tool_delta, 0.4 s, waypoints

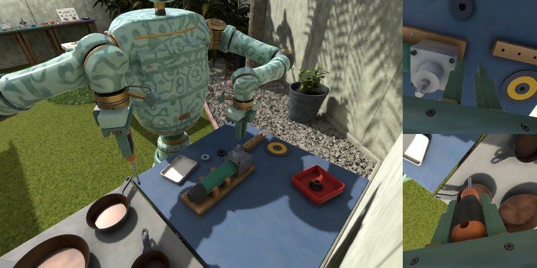R -195 315 393, -2 100 -1, 14 -1 -99, 30. L 125 469 636, 0 100 -1, 73 1 68, 17. Base. Camera 585, -3 58 81, 100 5 0

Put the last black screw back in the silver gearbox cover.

R500500500500500500470 L507651542500500500500 B500500500
